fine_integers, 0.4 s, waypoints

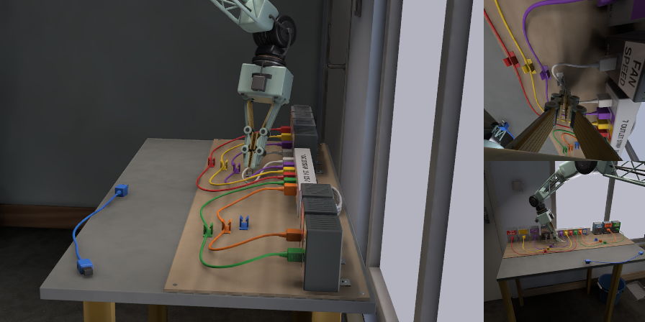R 771 559 852, -13 -39 -91, 95 -31 0, 3. Base. Camera 820 -1160 1330, -4 96 -27, 100 5 3
77144,55930,85246,23066,16847,-4943,275,0,0,0

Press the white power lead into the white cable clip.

76853,55895,84286,23066,16853,-4924,36,7,0,-5
